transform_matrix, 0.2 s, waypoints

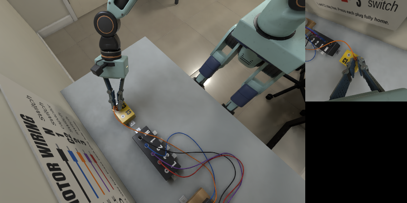R 660 -182 66, 40 40 -82, 71 -71 0, 11. Camera 691 83 620, -24 -31 -92, -76 65 -2
matrix: 0.582 0.706 0.405 0.660 0.579 -0.708 0.404 -0.182 0.572 -0.001 -0.821 0.066; gripper: 0.011

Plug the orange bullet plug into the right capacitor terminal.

matrix: 0.583 0.706 0.401 0.660 0.580 -0.708 0.403 -0.181 0.568 -0.002 -0.823 0.068; gripper: 0.000
